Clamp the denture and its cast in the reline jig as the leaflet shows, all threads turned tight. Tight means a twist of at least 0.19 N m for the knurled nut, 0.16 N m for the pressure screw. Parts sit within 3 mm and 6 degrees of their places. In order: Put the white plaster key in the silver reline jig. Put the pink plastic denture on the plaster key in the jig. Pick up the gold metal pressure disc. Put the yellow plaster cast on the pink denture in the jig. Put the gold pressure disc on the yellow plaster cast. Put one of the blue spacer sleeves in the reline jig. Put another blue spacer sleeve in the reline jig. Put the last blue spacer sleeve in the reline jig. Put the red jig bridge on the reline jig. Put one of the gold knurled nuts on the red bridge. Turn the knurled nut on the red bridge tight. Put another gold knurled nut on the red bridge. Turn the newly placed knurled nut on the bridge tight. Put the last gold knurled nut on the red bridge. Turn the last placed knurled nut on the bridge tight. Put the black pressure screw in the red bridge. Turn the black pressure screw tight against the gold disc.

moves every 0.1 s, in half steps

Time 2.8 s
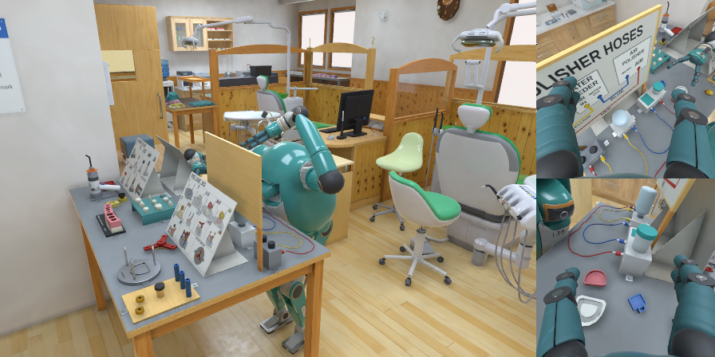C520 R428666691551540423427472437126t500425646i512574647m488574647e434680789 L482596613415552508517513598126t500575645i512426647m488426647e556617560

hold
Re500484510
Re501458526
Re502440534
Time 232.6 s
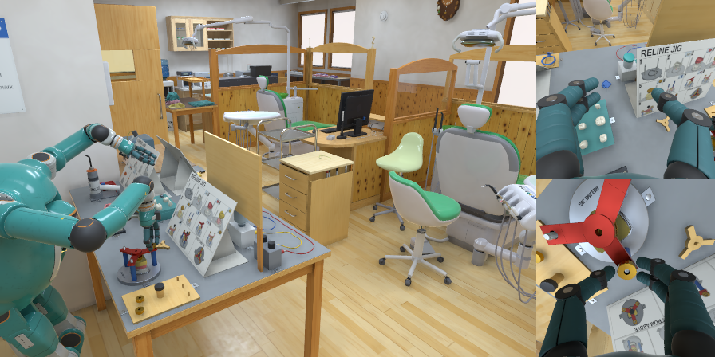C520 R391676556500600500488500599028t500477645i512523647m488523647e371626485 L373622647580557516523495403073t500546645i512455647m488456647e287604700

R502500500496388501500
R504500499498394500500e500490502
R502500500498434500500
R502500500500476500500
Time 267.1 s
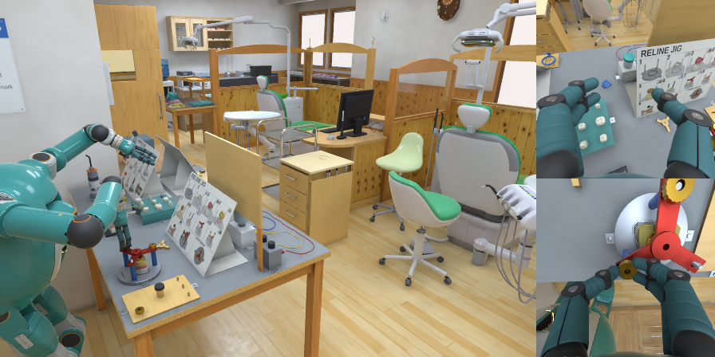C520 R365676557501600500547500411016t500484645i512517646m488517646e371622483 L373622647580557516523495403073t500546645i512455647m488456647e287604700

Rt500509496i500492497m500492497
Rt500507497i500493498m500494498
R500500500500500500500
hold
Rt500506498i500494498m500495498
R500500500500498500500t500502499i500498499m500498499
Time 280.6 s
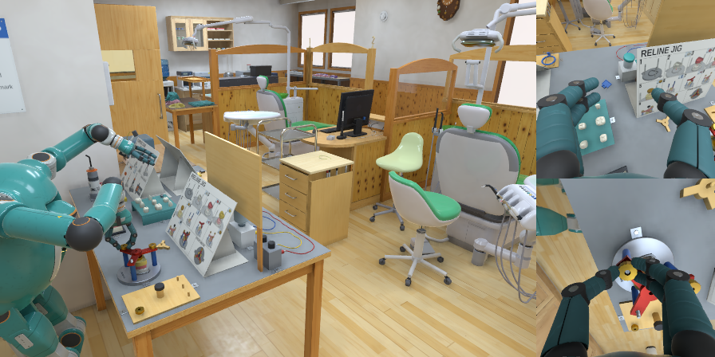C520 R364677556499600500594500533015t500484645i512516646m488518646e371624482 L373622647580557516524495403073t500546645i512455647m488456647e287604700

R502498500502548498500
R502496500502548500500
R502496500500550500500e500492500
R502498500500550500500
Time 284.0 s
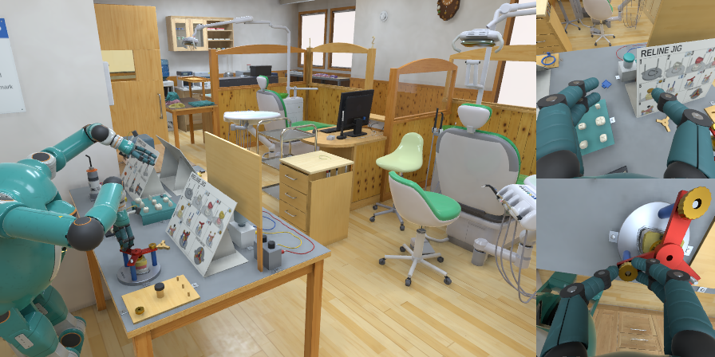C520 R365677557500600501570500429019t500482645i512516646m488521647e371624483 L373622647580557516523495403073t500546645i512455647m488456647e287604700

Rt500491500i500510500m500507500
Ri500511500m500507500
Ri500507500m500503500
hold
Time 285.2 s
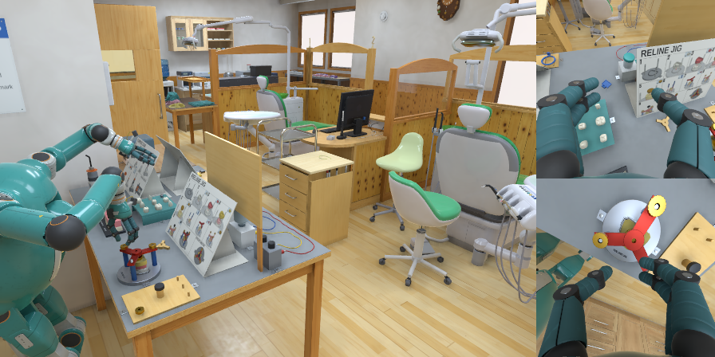C520 R372664541500600501594500467036t500473646i512526646m488526647e364617467 L373622647580557516523495403073t500546645i512455647m488456647e287604700

R548534396498414498500
R548536396498414498500
R548534398498414498500
R548534398498414500500
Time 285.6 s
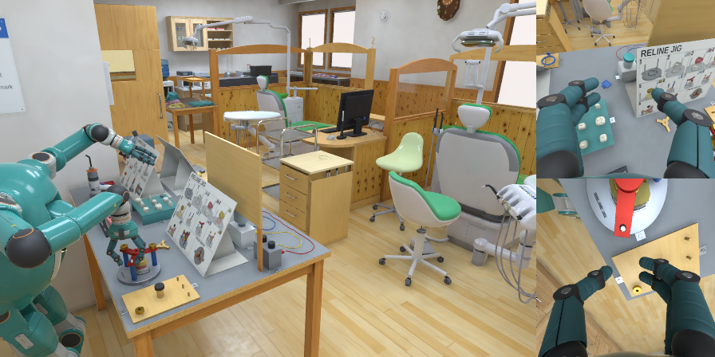C520 R381670521500600501598500521036t500473646i512526646m488526647e350617451 L373622647580557516523495403073t500546645i512455647m488456647e287604700

R548536398498414500500
R545534404498418498500
R538528418498430498500
R530522433498444498500
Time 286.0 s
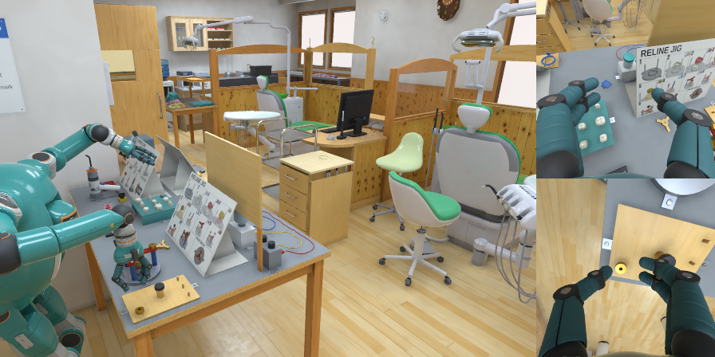C520 R392678498500600501564499577036t500473646i512526646m488526647e341615443 L373622647580557516523495403073t500546645i512455647m488456647e287604700

R520516456498460500500
R512508475498476500500
R506504491
R502500498
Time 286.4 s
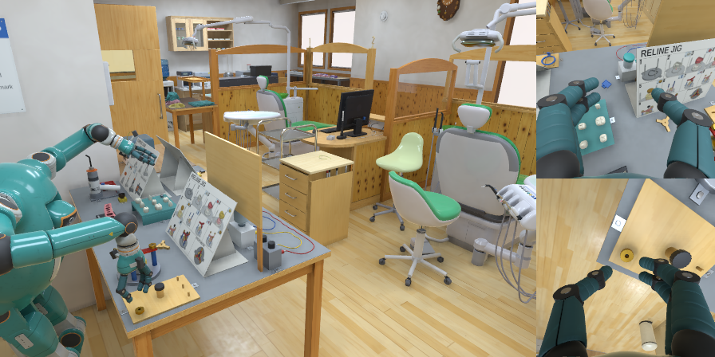C520 R395681491500600500547500588036t500473646i512526646m488526647e340615442 L373622647580557516523495403073t500546645i512455647m488456647e287604700

hold
hold
R500500500
hold
R500508500
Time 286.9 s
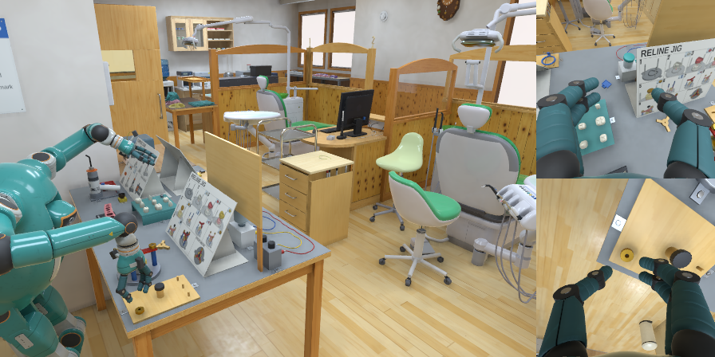C520 R395681491500600500547500588036t500473646i512526646m488526647e340615442 L373622647580557516523495403073t500546645i512455647m488456647e287604700

R500526500
R500544502
R500560502e507518503
R500560500
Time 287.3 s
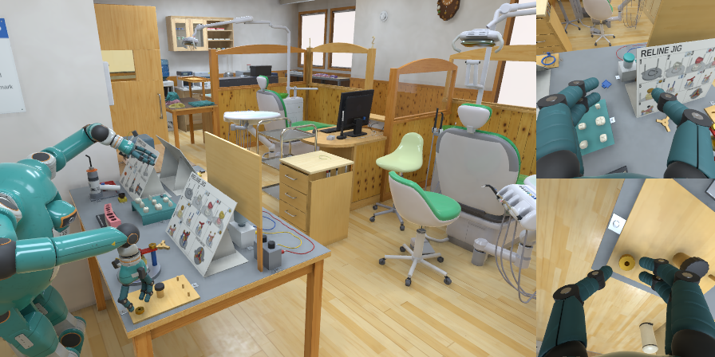C520 R395691491500600500547500588036t500473646i512526646m488526647e341618443 L373622647580557516523495403073t500546645i512455647m488456647e287604700

R500544500
R498526500
R500510500
R500502500
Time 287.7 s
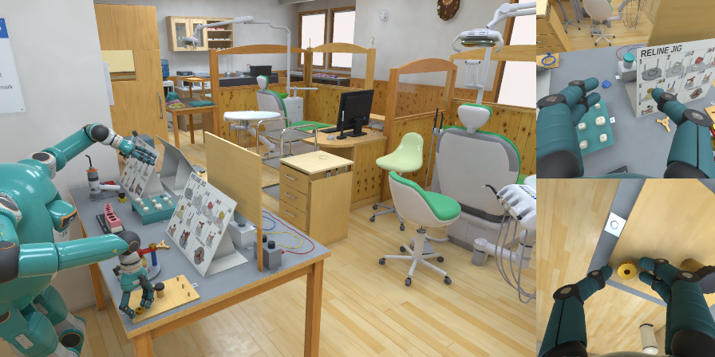C520 R395696491500600500547500588036t500473646i512526646m488526647e341620443 L373622647580557516523495403073t500546645i512455647m488456647e287604700

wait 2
Rt500508500i500494501m500493500
Rt500513500i500489501m500488500
Rt500513499i500489500m500488500
Rt500506500m500495500
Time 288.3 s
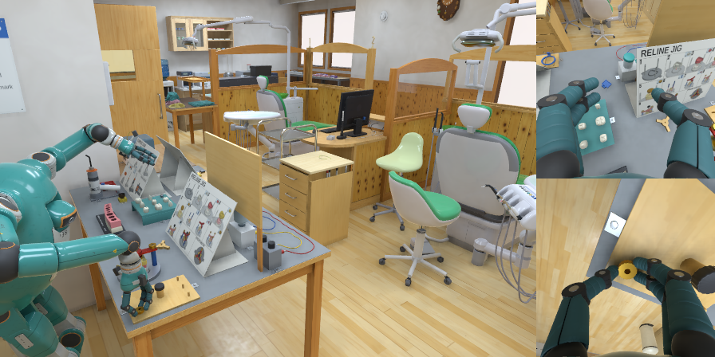C520 R395696491500600500547500588018t500483646i512518647m488518647e341620443 L373622647580557516523495403073t500546645i512455647m488456647e287604700

Rt500502499i500499499
Rt500506498i500496499m500495498
Rt500511495i500492497m500492496
Rt500515494i500489497m500489496
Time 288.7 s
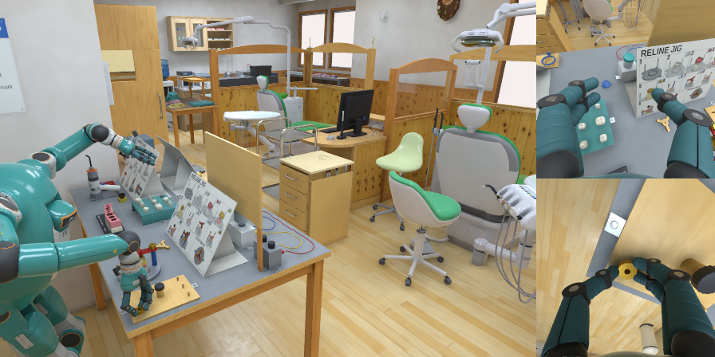C520 R395696491500600500547500588016t500484646i512517647m488517646e341620443 L373622647580557516523495403073t500546645i512455647m488456647e287604700

R500492500
R500472500t500513495
R497450507500488500500
R491428518500464500500i500490496
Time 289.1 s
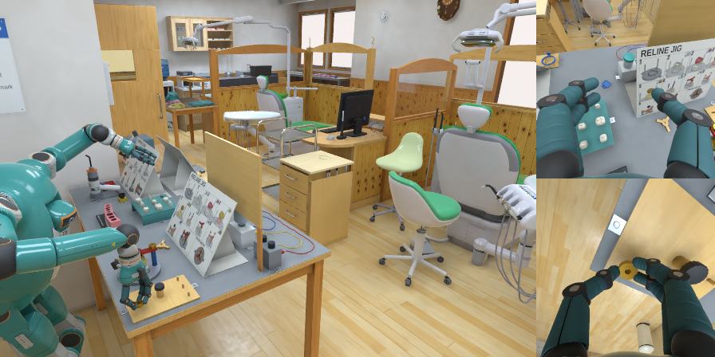C520 R395688492500600500541500591016t500484645i512517647m488518647e341618443 L373622647580557516523495403073t500546645i512455647m488456647e287604700

R487424531500440500500
R483438542498420500500
R480458548498408500500
R479470551498404500500
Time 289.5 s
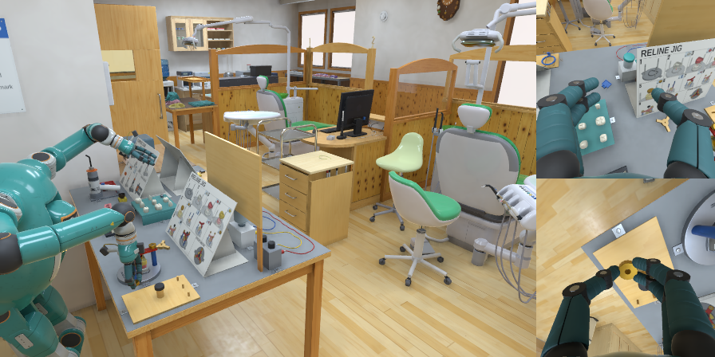C520 R391676501500600500481500598015t500484645i512517647m488517647e342615444 L373622647580557516524495403073t500546645i512455647m488456647e287604700

R479474551500404500500
R479476551500404500500e522500518
R479476551498404500500
R480476548498404500500
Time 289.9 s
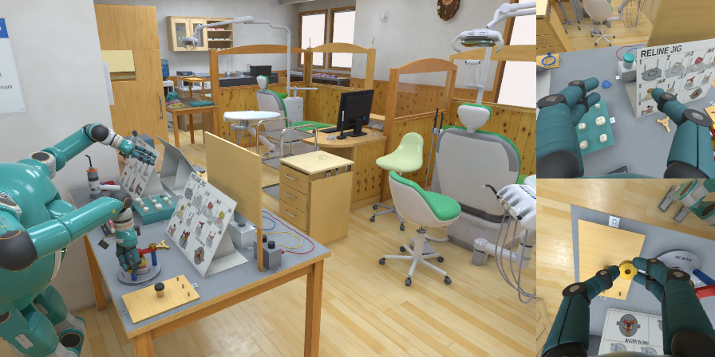C520 R387671511501600500426500568015t500484645i512517647m488517647e347616448 L373622647580557516524495403073t500546645i512455647m488456647e287604700

R478478549498404502500
R479476551498404502500
R479476551500404500500
R481476550500404500500
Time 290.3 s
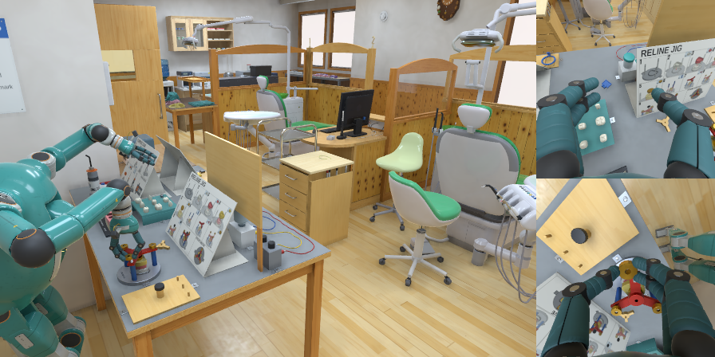C520 R382666523500600500400500493015t500484645i512517647m488517647e353618454 L373622647580557516524495403073t500546645i512455647m488456647e287604700

R480478548498406500500
R479480551498404500500e534500541
R480488546500412500500
R485508537500426500500
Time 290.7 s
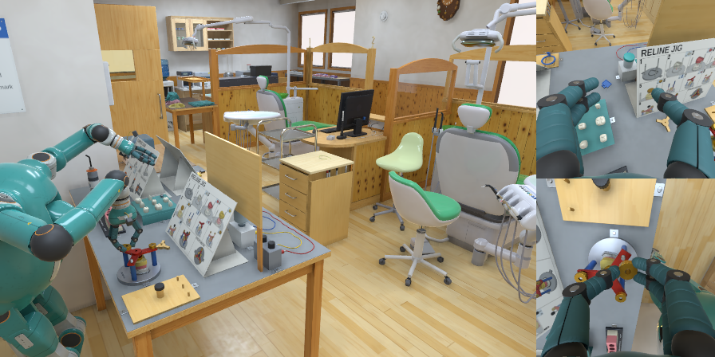C520 R378663533500600500426500432015t500484645i512517647m488517647e360619462 L373622647580557516524495403073t500546645i512455647m488456647e287604700

R489522527500448500500
R494530513500476500500t500511496i500491497m500491497
R498522502500494500500t500509497i500493498m500492498
R500514500
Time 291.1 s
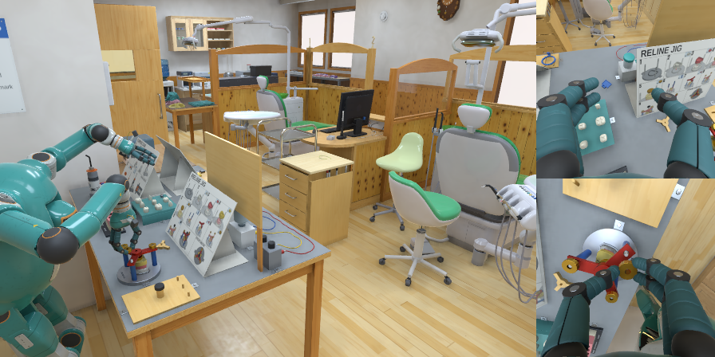C520 R376668536499600500439500421016t500484646i512517647m488518647e362622464 L373622647580557516523495403073t500546645i512455647m488456647e287604700

hold
R500502500
hold
hold
R509508494
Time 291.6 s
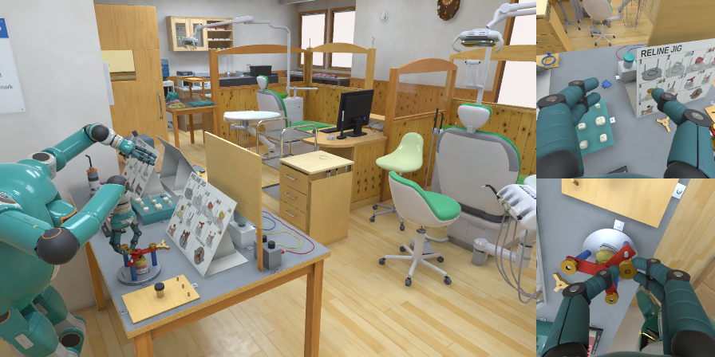C520 R377668536500600500439500421016t500484646i512517647m488517647e362623464 L373622647580557516523495403073t500546645i512455647m488456647e287604700

R517516491
R513518492
R505516495
R502510498500500498500
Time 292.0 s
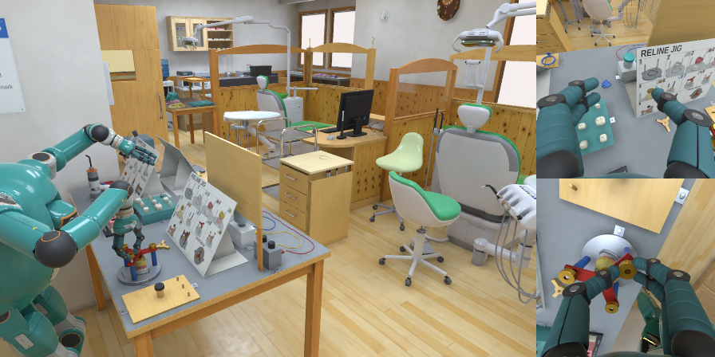C520 R379672534500600500439500421016t500484646i512517647m488517647e361624463 L373622647580557516523495403073t500546645i512455647m488456647e287604700

hold
hold
R500500500
R500506502
R500510502
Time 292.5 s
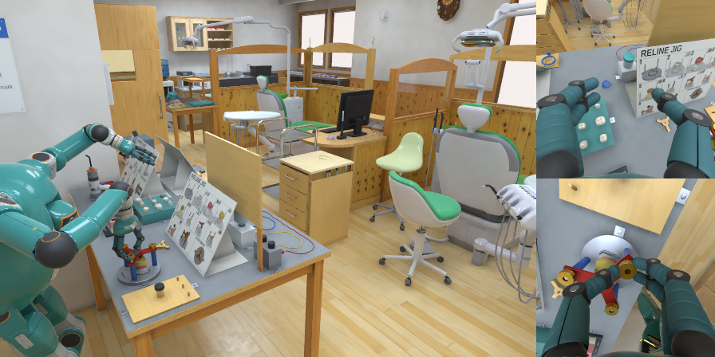C520 R379673534500600500439500421016t500484646i512517647m488517647e361625463 L373622647580557516523495403073t500546645i512455647m488456647e287604700

R500510500
R500510500
R500512500
R500512500
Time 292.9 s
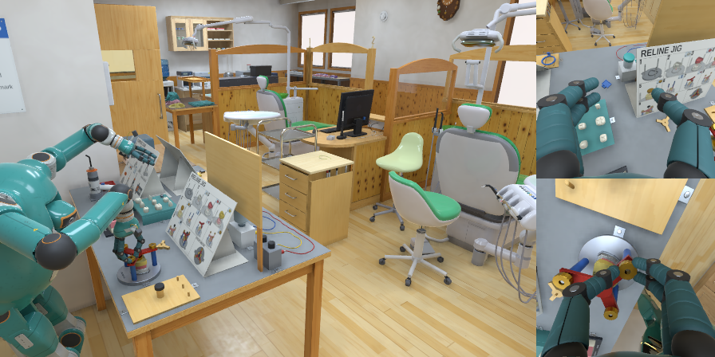C520 R379675534500600500439500421016t500484646i512517647m488517647e361626463 L373622647580557516523495403073t500546645i512455647m488456647e287604700

hold
R500500500t500511496i500491497m500491497
hold
hold
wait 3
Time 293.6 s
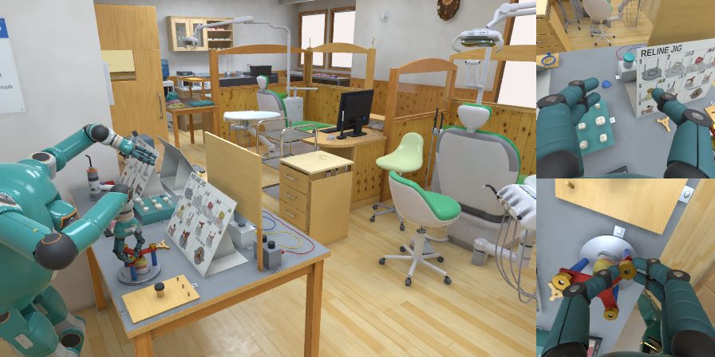C520 R379675534500600500439500421016t500484646i512517647m488517647e361626463 L373622647580557516523495403073t500546645i512455647m488456647e287604700

R502500500500518500500
R502500500502542500500
R502500500502572500500
R502500498502598500500
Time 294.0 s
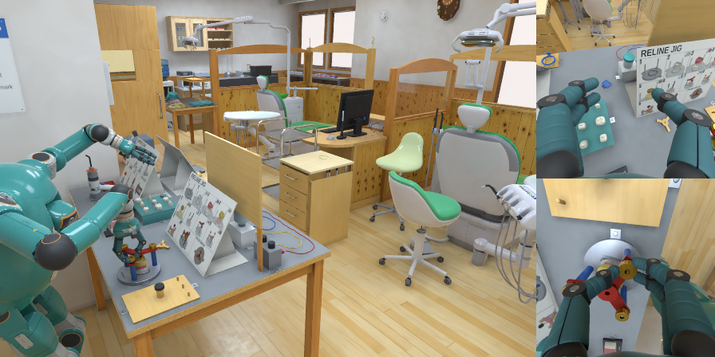C520 R379675534500600500423500436016t500484646i512517647m488517647e361626463 L373622647580557516523495403073t500546645i512455647m488456647e287604700

R502500498502610500500
R500500498502612500500
R500500498502610500500t500513495i500490497m500489496
R500500498502610500500e497494496
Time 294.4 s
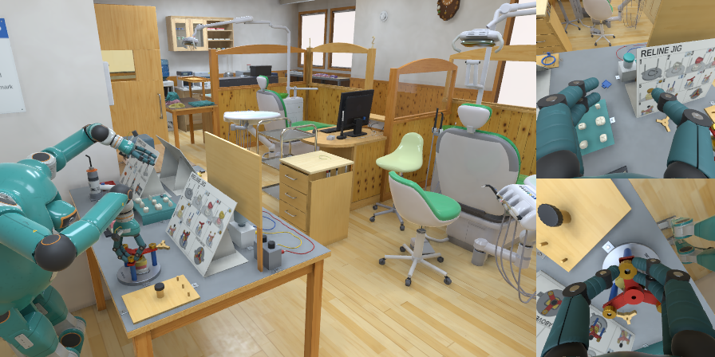C520 R379675534500600500402500521016t500484646i512517647m488517647e360627462 L373622647580557516523495403073t500546645i512455647m488456647e287604700

R498500498502612500500t500509496i500493497m500492497
R498500498502612500500t500510496
R498500500502612500500t500512495i500492497m500491497
R498500500502612500500t500514494i500491497m500490496
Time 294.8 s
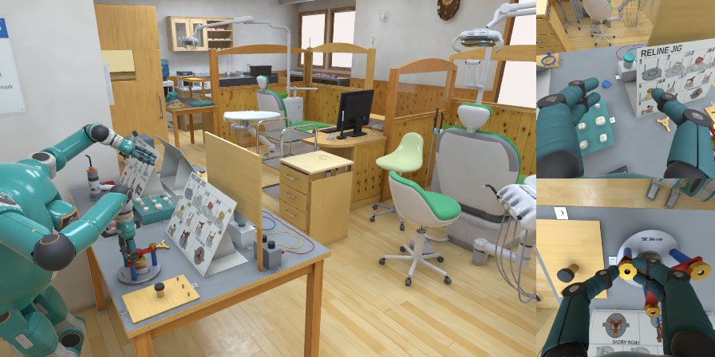C520 R379675533500600500450501586016t500483646i512517646m488517647e360626462 L373622647580557516524495403073t500546645i512455647m488456647e287604700

R498500500502612500500
R496500501504612501500e500496498
R496500503504610499500t500513495
R498500502502610500500
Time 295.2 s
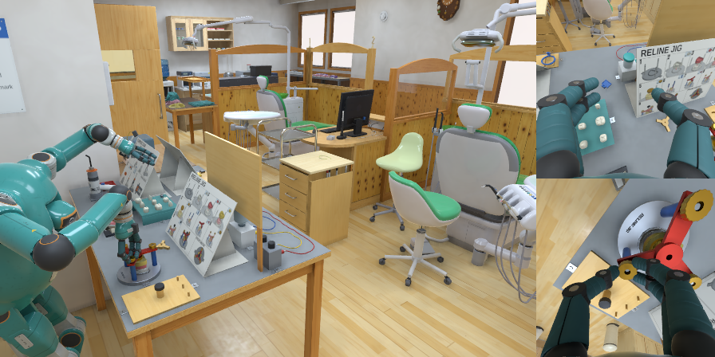C520 R378676533500600500530500595015t500484645i512516646m488517646e360626462 L373622647580557516523495403073t500546645i512455647m488456647e287604700

R498500502502612502500
R499500504502612502500
R499500504502612500500
R499500504502612500500e500494502
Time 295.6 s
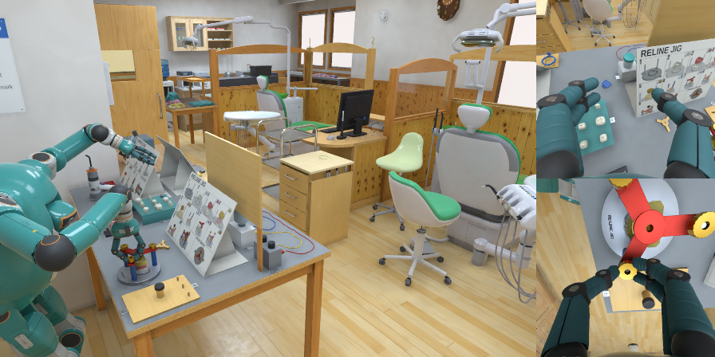C520 R378676534500600500591500542015t500484645i512516646m488517646e360626462 L373622647580557516523495403073t500546645i512455647m488456647e287604700

R501500504502612500500
R501500504502610500500
R501500504502612500500
R503500504502612500500
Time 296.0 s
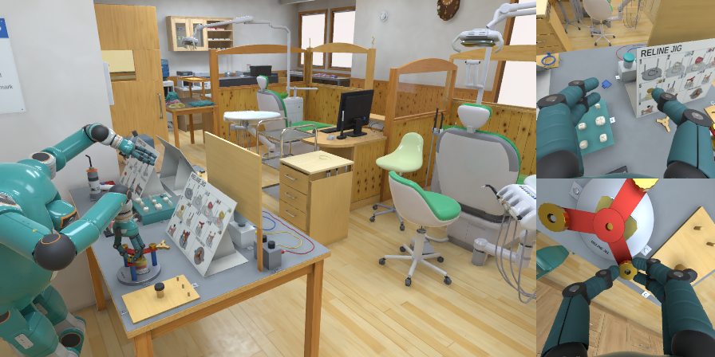C520 R378676534500600500592500461015t500484645i512517646m488517646e361626463 L373622647580557516523495403073t500546645i512455647m488456647e287604700

R503500504502612500500
R503500504502612500500
R504500501502612500500e500496500
R504500501502604500500
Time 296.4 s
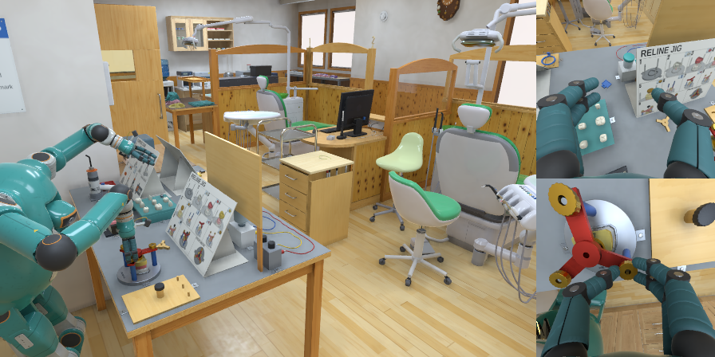C520 R378676535500600500533500406015t500484645i512517646m488517646e361626463 L373622647580557516523495403073t500546645i512455647m488456647e287604700

R502500502502564500500
R502500500500524500500
hold
hold
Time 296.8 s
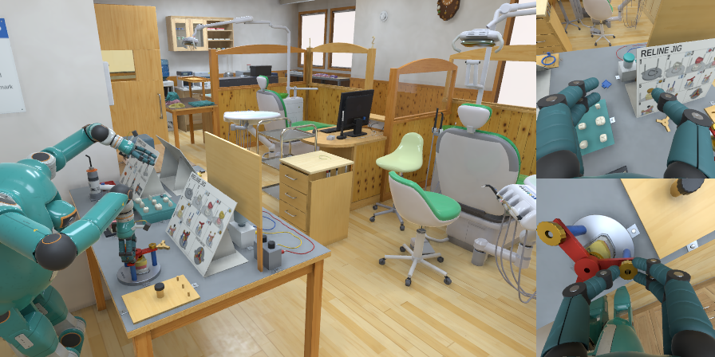C520 R379676535500600500504500400015t500484645i512517646m488517646e361626463 L373622647580557516524495403073t500546645i512455647m488456647e287604700

R500500500500496500500t500509496i500493497m500492497
R500500500500488500500t500503499i500497499m500497499
R500500500500450500500t500499500i500501500m500501500
R498500500498410498500t500498500i500502500m500502500
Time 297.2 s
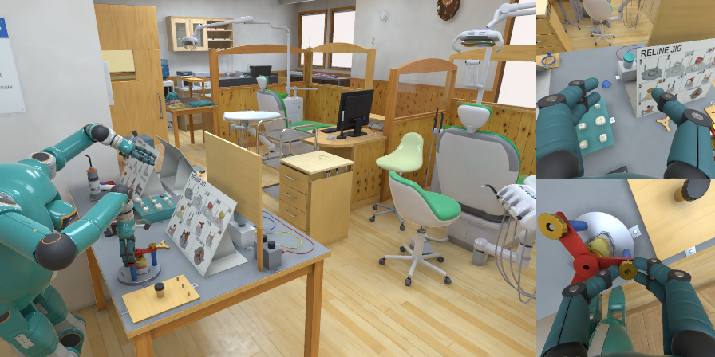C520 R378676535500600500521500402017t500483646i512518646m488518646e361626463 L373622647580557516523495403073t500546645i512455647m488456647e287604700

R498500500498392498500t500497500i500503500m500503500
R498500498498388500500t500496500i500504500m500504500
R500500498498388500500t500494500i500504500m500504500
R500500498498388500500t500496500i500502500m500503500
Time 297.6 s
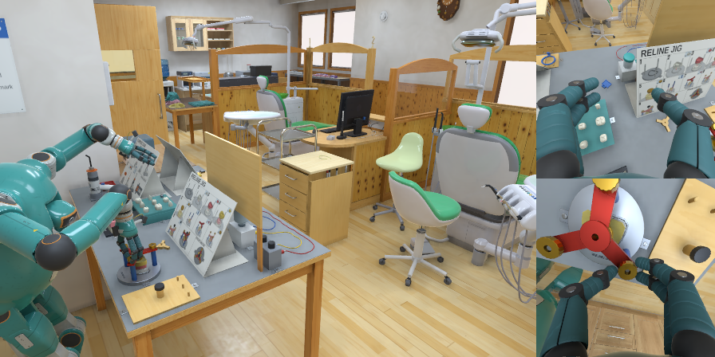C520 R378676534500600500586500448026t500479646i512522647m488522647e361626463 L373622647580557516523495403073t500546645i512455647m488456647e287604700

R498500498498388500500m500501500
R497500496498388500500m500499500
R499500496498388500500
R502502498498388500500
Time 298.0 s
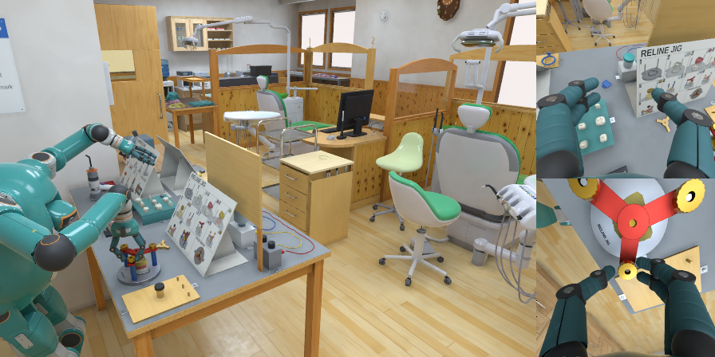C520 R378676534500600500596500529029t500477646i512523647m488523647e360626462 L373622647580557516523495403073t500546645i512455647m488456647e287604700

R502502498498388500500
R502500498498388500500
R502500498498388500500e500492498
R502500500498388500500
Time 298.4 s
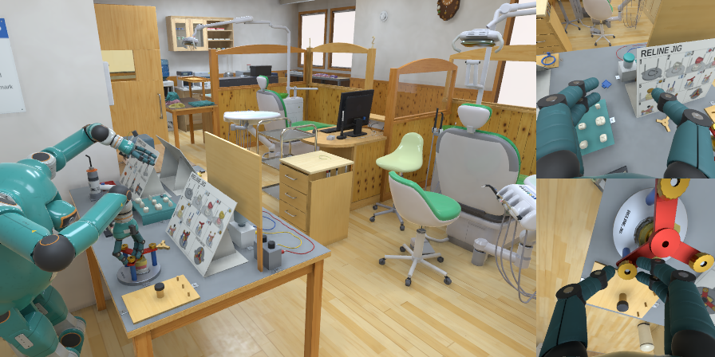C520 R378676533500600500542500591029t500477646i512523647m488522647e360626462 L373622647580557516523495403073t500546645i512455647m488456647e287604700

R502500500498388500500
R502498500498388498500
R502500500498388498500
R502500500498386500500
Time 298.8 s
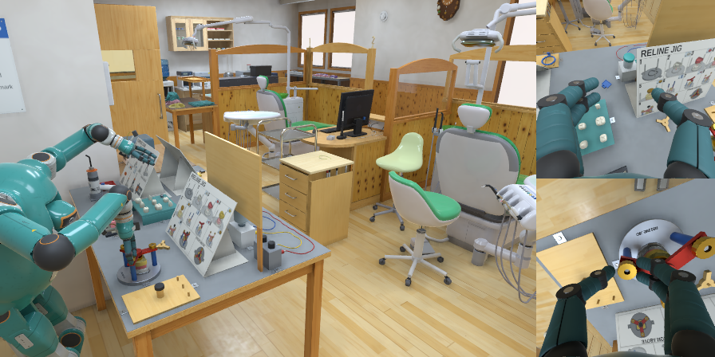C520 R379676533500600500461500592029t500477646i512523647m488522647e360626462 L373622647580557516523495403073t500546645i512455647m488456647e287604700

R502500502498386500500
R502500502498388500500
R502500502498388500500
R500500502498388500500
